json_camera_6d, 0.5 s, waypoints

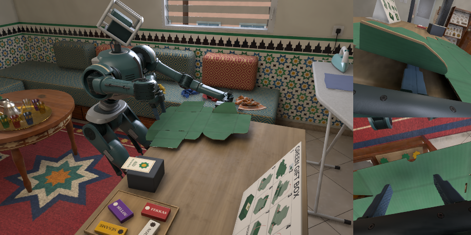R -88 -20 1506, 24 89 39, 33 -46 83, 80. L 255 -11 1516, -32 52 -79, -95 -14 29, 0. Base. Camera 725, -2 -88 -47
{"right": {"position": [-0.088, -0.020, 1.506], "rotation": [-0.911, 0.069, 0.406, 0.334, -0.455, 0.826], "gripper": 0.080}, "left": {"position": [0.255, -0.011, 1.516], "rotation": [-0.045, -0.842, -0.538, -0.946, -0.137, 0.295], "gripper": 0.000}, "base": [0.000, 0.000, 0.000]}

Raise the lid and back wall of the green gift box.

{"right": {"position": [-0.030, -0.017, 1.485], "rotation": [-0.763, 0.386, 0.519, 0.332, -0.454, 0.827], "gripper": 0.080}, "left": {"position": [0.255, -0.011, 1.516], "rotation": [-0.045, -0.842, -0.538, -0.946, -0.137, 0.294], "gripper": 0.000}, "base": [0.000, 0.000, 0.000]}
